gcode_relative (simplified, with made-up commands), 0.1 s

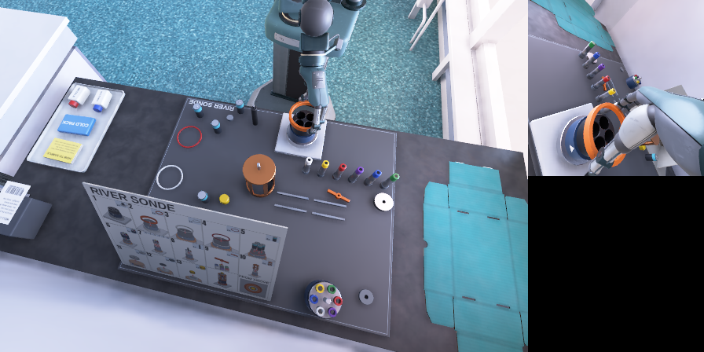R 483 169 136, 14 -14 -98, 82 57 3, 94, tips 15 -14 122, 21 95 125, 4 95 125. Base. Camera 909 216 732, -33 -15 -93, -36 93 -2

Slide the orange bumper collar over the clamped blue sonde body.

G91 G1 X-0.6 Y-0.6 Z-0.5 A0.0 B0.0 C0.0 S78.9
